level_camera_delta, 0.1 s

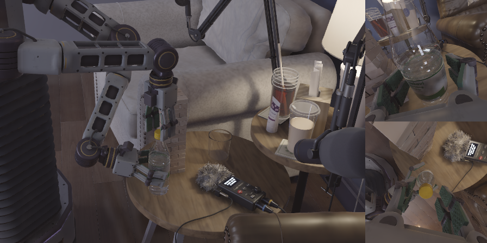R -34 760 1222, 0 100 0, 70 0 -71, 55. L -24 908 1226, 97 26 4, 4 1 -100, 90. Camera 1466, 2 51 86, 100 -4 0

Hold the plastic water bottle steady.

R500500500 L500500500500499500466
